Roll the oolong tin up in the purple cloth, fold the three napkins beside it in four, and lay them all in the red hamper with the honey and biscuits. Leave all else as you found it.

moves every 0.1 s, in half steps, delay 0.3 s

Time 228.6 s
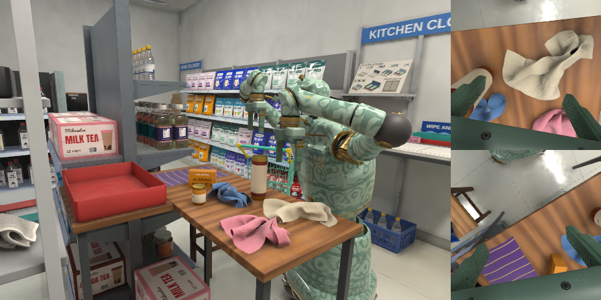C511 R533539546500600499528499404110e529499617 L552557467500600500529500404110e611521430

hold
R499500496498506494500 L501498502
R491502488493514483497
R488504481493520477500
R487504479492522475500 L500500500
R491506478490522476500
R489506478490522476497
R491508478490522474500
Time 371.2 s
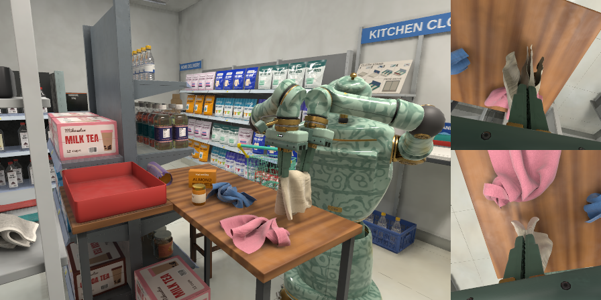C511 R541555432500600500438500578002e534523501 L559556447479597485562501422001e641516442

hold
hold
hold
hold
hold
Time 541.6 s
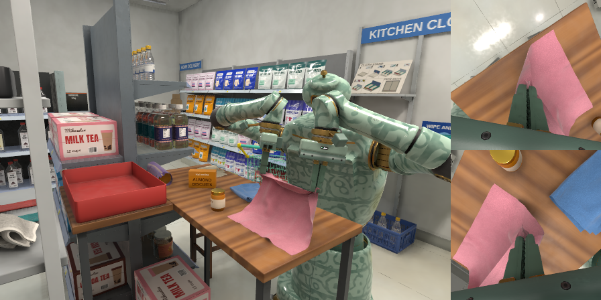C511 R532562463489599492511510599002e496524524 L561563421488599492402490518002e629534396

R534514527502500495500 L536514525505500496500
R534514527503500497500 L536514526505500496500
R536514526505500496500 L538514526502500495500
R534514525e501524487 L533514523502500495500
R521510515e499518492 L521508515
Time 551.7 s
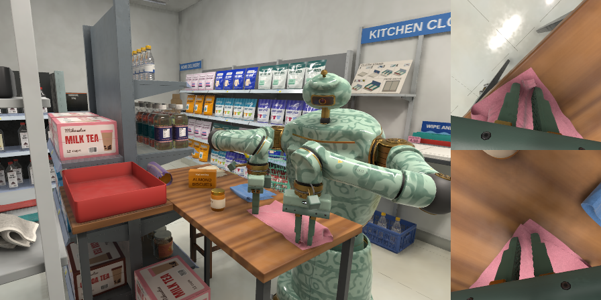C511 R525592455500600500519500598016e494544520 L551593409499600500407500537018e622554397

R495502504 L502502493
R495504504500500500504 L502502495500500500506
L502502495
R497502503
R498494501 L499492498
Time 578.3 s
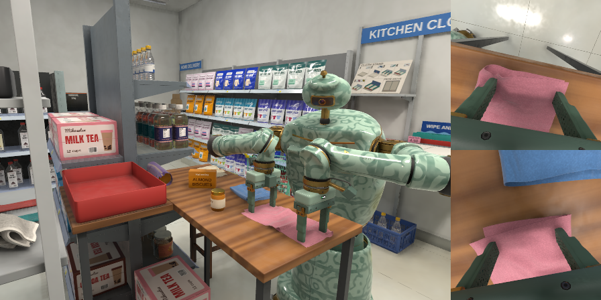C511 R531591460501600500584500555081e493550520 L559591417500600500418500442080e628541395

R499482498500472500497 L505480502500474500500
R497482499500466500500 L509480505500468500500
R495482498500466500500 L513480506500468500500
R494484496500468500500 L517484506500468500500
R496484495500466500497 L517484506501468502496
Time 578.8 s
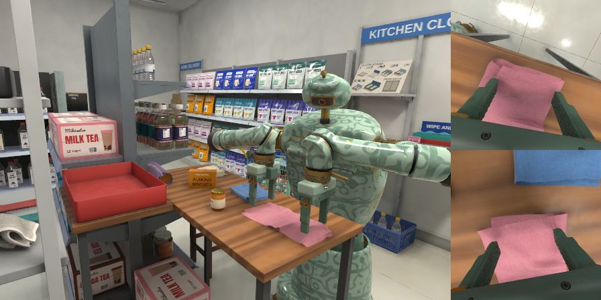C511 R531585460500600500575500566077e494545520 L560585418500600500426500432077e629537395

R496486495500466500500 L518484508500468500500
R493486494500466500500 L521486509500468500500
R493490494500466500500 L521490509500468500500
R493492494500468500496 L519492510500468500497
R493494494500468500500 L516492509500468500500
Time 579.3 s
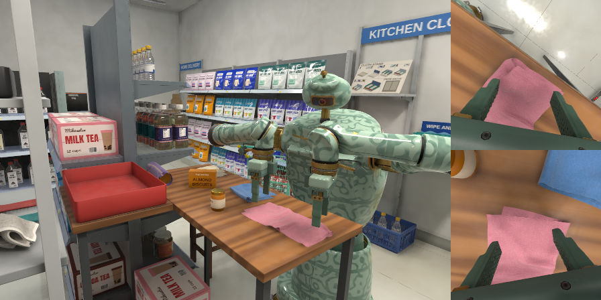C511 R529581458500600500551500586074e494540520 L565581419500600500450500413073e633532396

R495496493500466500500 L514494509500468500500
R497496493500466500500 L513498510500466500500
R496498491500466500500 L509500512502464499497
R498500490498464501500 L505498513502464499500
R499500487498464501496 L504500516500466500500
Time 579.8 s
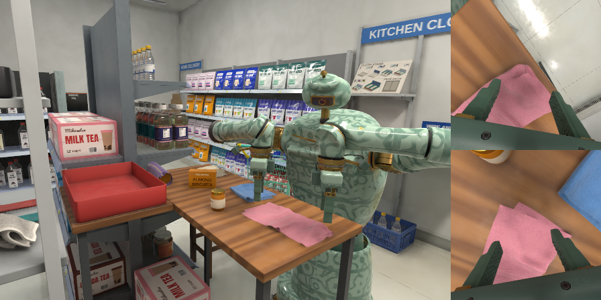C511 R527580456500600500521500598070e495536520 L569579421500600499479499402070e637528396

R499500486500466500500 L505500517500466500500
R500500483500466500500 L504500520500466500497
R503500481500464500500 L500500522500466500500
R505500481501464502500 L498500522500464500500
R505500481498466501500 L495500521500464500500
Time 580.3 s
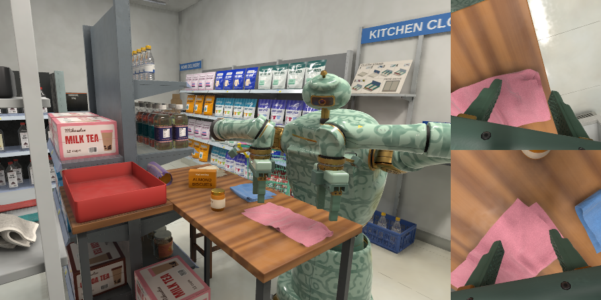C511 R527580452501600500485500599066e497534517 L570580426500600500515500401064e638523398

R507500480498466501496 L494500522500466500500
R508500482500464500500 L492500523501466502500
R512500482500466500500 L489500522501466502497
R515502479500478500500 L486502525500478500500
R520506475 L478506532500492500500
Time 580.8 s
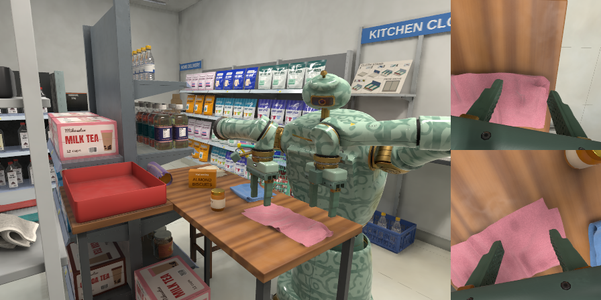C511 R528580447500600500453500588062e500532513 L569580432500600500547500412064e634519400

R522510470498498501500 L474510536500498500500
R525512466498498501500 L471512542500496500500
R527514466 L470514544
R524516469500498500500 L471516542501498502500
R518516476500496500500 L478518530501498502500
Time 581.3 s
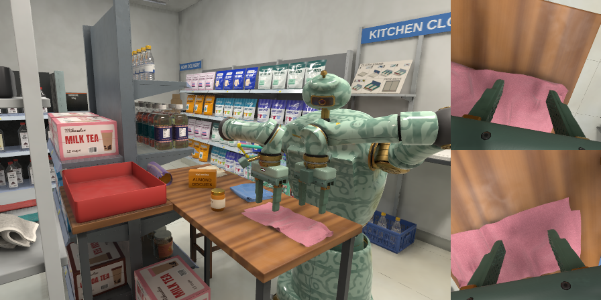C511 R533582440500600500444500583062e505532508 L564582439501600500556500417061e627516402

R513516484 L485518521
R508516493498498501500 L492518512
R504518499 L497518503
R502518499 L503518501e498500501
R500518500e497522499 L503518501e497494503
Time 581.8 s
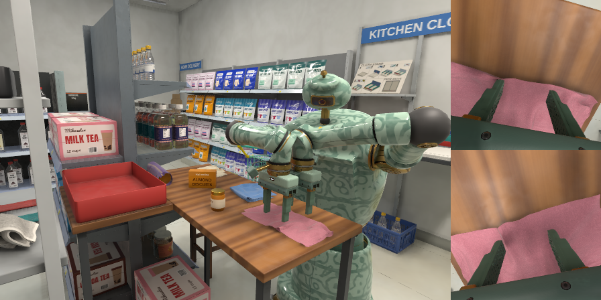C511 R538587433500600501442500581062e512535501 L558587447500600500558500418061e616516406

R501520502e496522500 L503520501e495494504
R501520502 L500520500e494500502
R501512502 L500512500500498500500e496500501
R501504502
hold
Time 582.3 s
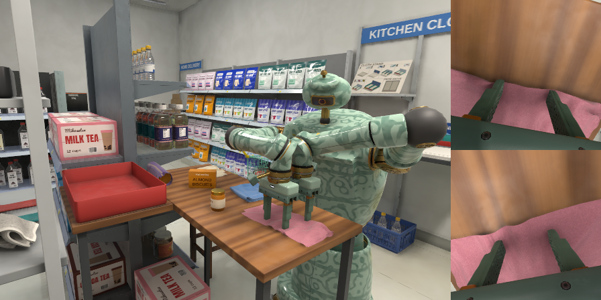C511 R538592433500600500442500581062e511539500 L558593448500600500558500418061e614517406

hold
R500504500500500500495 L502504499498500501495
hold
L502504499499500498500
hold
hold
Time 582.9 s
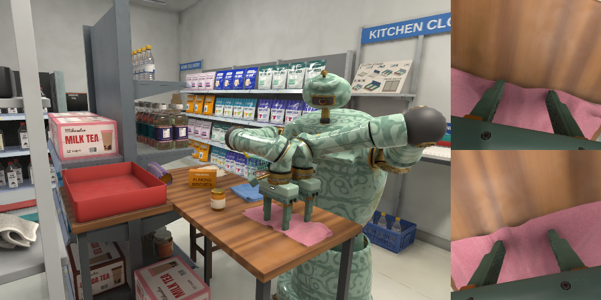C511 R538592433500600499442500581057e511540501 L558593448499600500558501419056e614516406

R500504500502500499495 L502504499500500500495
hold
L502504499499500498500
R500504500500500500495 L500504500499500498496
hold
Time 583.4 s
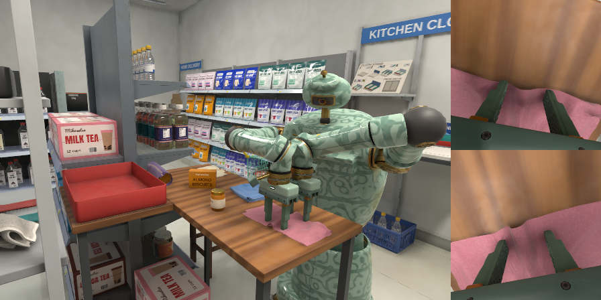C511 R538592433500600500442500581052e511540500 L558593448499600500559501419051e614516406

hold
R501504502500500500495 L502504499499500498495
hold
hold
R500504500
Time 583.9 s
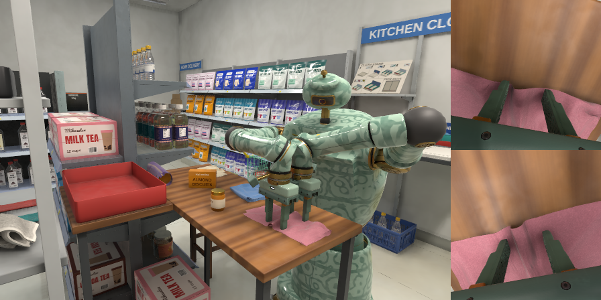C511 R538592433500600500442500581042e511540501 L557593448500600500558501419043e614516406

R500504500502500499495 L501504497500500500495
hold
hold
hold
R500504500500500500496 L502504499497500499495
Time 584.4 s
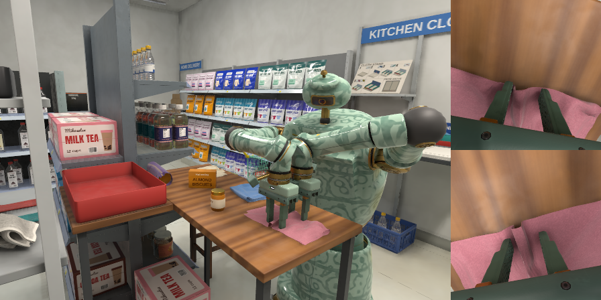C511 R538592433500600500441500581037e511540500 L557593448499600501559501419038e614517406

hold
hold
hold
R500504500500500500495 L502504499500500500496
hold
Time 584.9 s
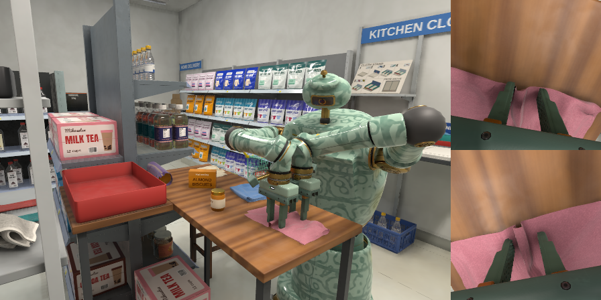C511 R538592433500600500441500581034e511540500 L557593448500600500559500419033e614516406

hold
hold
R500504500500500500496 L502504499499500498496
hold
hold
hold
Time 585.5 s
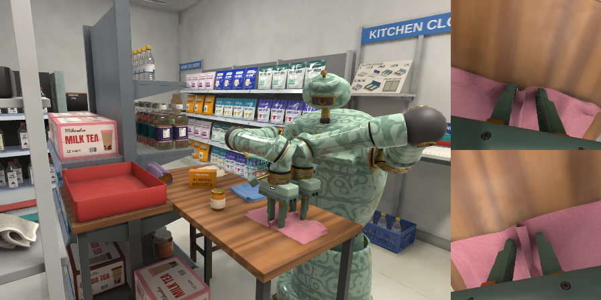C511 R538592433500600500441500581029e511540500 L557593448499600500559500419029e614516406

R500504500500500500496 L502504499499500498495
hold
hold
hold
hold
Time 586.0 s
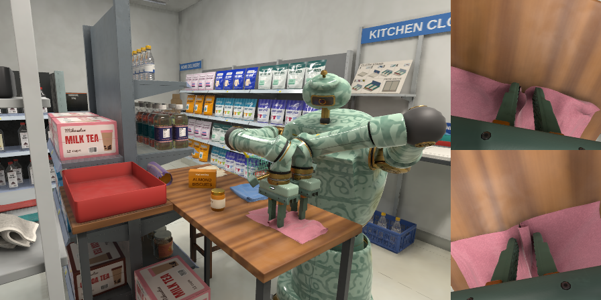C511 R538592433500600499441501581022e511540501 L557593448500600500559500419021e614516406

hold
R500504500502502499495 L502504499500500500496
hold
R500504500500500500500
hold
R500504500500500500496 L502504499499500498496
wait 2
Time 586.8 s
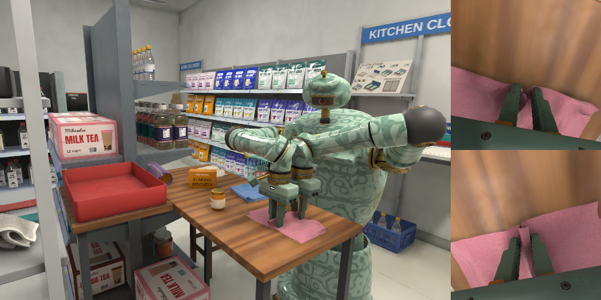C511 R538592433500600499442501581017e511540500 L557593448499600500559500419017e614516406

hold
R500504500500500500493 L502504499500500500494
hold
hold
hold
L502504499499500498495
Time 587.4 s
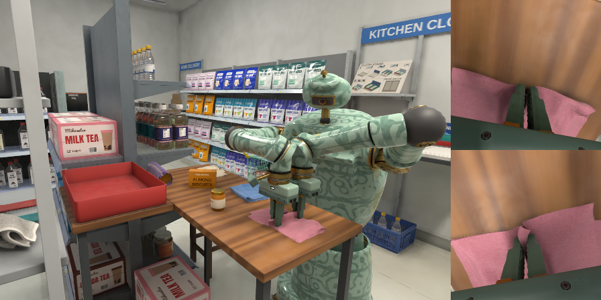C511 R538592433500600499442501581006e511540500 L557593448499600500559500419006e614516406

hold
hold
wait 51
R498494501 L502492499
R499482503 L502482499
R501474502500500500495 L500474500
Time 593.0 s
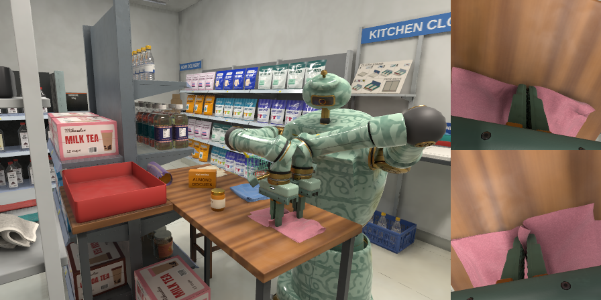C511 R538592433500600499442501581006e511540501 L558593448499600500558500419002e614516406

R503472501 L501472502
R500474500 L501474502
R500476500 L500476500
R501484502 L501484502
hold
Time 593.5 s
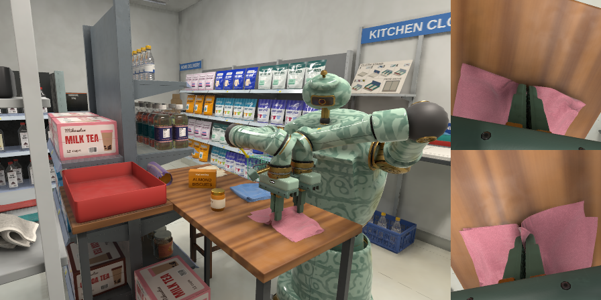C511 R538587433500600499442501581003e511536501 L558587447500600500558500419002e616513407

hold
R500500500
R500498500 L500498500
R500486500 L500486500
R500474500 L501472502
R500466500 L503466501
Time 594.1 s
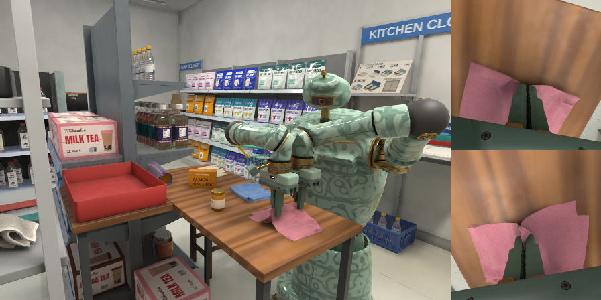C511 R538585433500600500442501581003e512535501 L557585447500600500558500419002e616512408

R500468500 L503470501
R500480500 L501482502
hold
R500498500501500502500
hold
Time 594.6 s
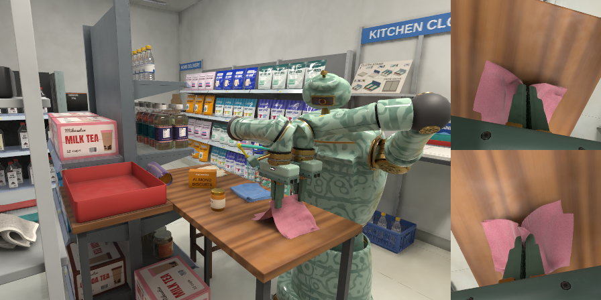C511 R538578433500600500442501581003e513530501 L558578447500600500558500419002e618508409

hold
R498478501500502500500 L502476499500502500500
R498456501500504500500 L502456499500504500500
R498448501500504500500 L502448499500504500500
R497454499500504500500 L499454498500504500500
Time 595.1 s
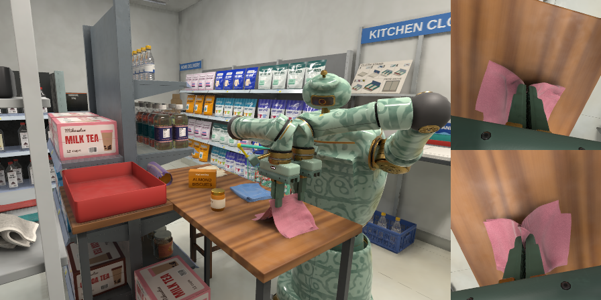C511 R538577433500600500442500581003e513530501 L558578447500600500558500419002e618508409

R495462498500504500500 L498462494
R492468497500506500500 L497468493500506500500
R493474498497514499500 L496474491497516499500
R491480499495524498500 L496478489496526500500
R485482500495530498500 L493482483494530500500
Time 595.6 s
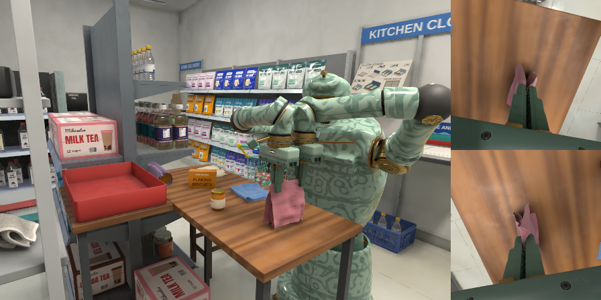C511 R536565432500600500446500584003e517522501 L557565446499600500555500416002e621503412

R482482498495532498500 L493484477494530500500
R482484498495530498500 L492486473494530500500
R478486500494530496500 L490488470492530501500
R476488499494530496500 L487488468492530501500
R476490499495530498500 L485490467494530500500
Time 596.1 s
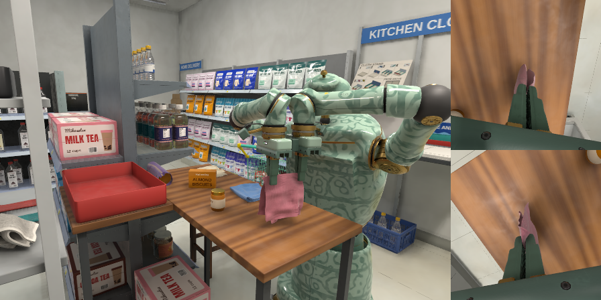C511 R532560432502600495469505595003e515521503 L555560441499600495531496405002e621504411

R477494496497530497500 L485492467494530502500
R478496494494532496500 L482494466493532503500
R477496490491532499500 L480498465491532504500
R474498489490532502500 L475498465489532504500
R471498488488532503500 L472498462489532504500
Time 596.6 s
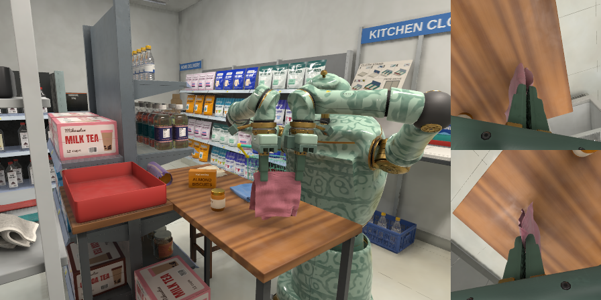C511 R526558431504599490498510599003e511522505 L550558431495599490502490400002e620509408

R469498487488532503500 L468500457490532506500
R468498485489532504500 L463500456490534506500
R467498483489532504500e494514500 L460498453488534507500
R467498483488532503500 L458498454488532507500
R465500482488532503500 L458500454488532507500
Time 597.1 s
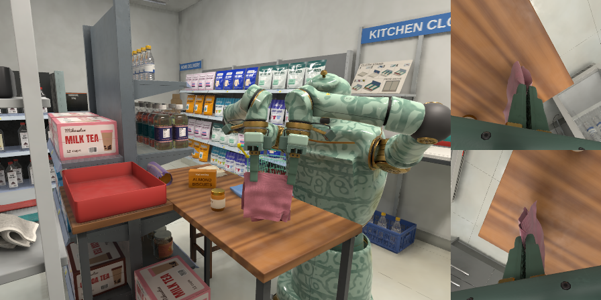C511 R519558428499598481524519595003e509524507 L543558422487598485476482404002e618514406

R467498481489532504500 L456498455488534507500
R468498478489532504500 L456498453488532507500
R465500477488528507500 L453498452489528511500
R462500474487524510500 L448500452488526513500
R460502471487524511500 L443502449488524513500
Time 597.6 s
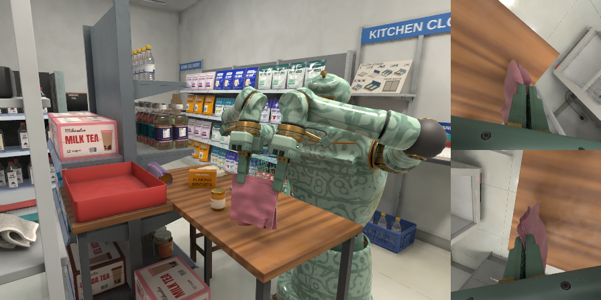C511 R509558422488595472553530580003e509527506 L530558408475595481447471420002e612525404

R457504468487524511500 L443504448486524514500
R459506467486522514500 L443506449487524516500
R462508470486522514500 L447508454487524516500
R469510476485522512500 L457508463489524515500
R474514482487520511500 L467512472489522515500
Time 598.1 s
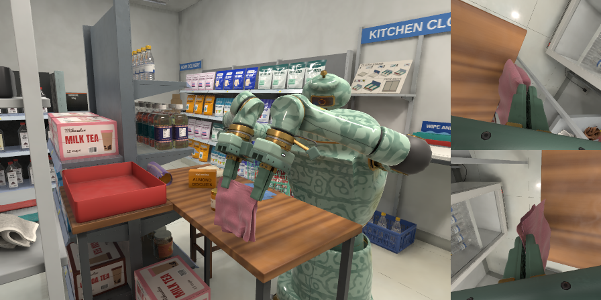C511 R500559414474591467564542564003e511528503 L516559397462590480436459436002e607532404

R483528490492514507500 L478528483
R489544494e497518497 L487542490495504504500
R492552497 L493550494
R498554501 L499552498500500500500
R510546509506498493500 L511544506504500494500
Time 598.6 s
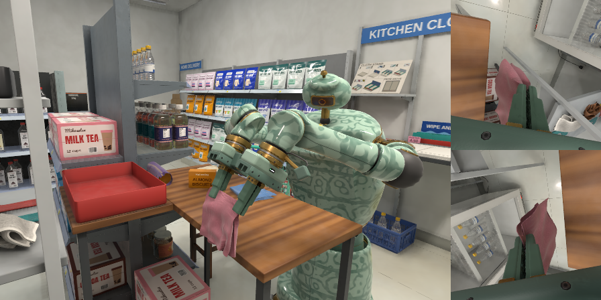C511 R492566409461585464570553548003e513533500 L506566389449584481431447451002e603542404

R523534519510500487500 L523532515508498488500
R534524527512500487500 L536524525511498485500
R540522531512500487500 L542522529511500485500
R540522531513500484500 L542522529513500484500
R538522530514500481500 L541520527512498482500
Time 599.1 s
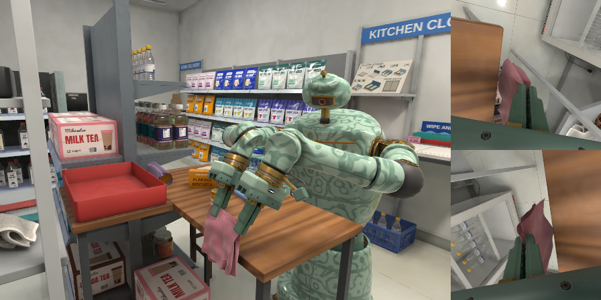C511 R495576411466588467573547550003e511538500 L509577391454587484428453449002e604547404

R538520530514500481500 L538518526512500480500
R538518530514500481500 L538516526513500480500
R535516529514498481500 L537514524514498481500
R534516527514498481500 L535514523512498482500
R532516526513500484500 L532516522510500483500
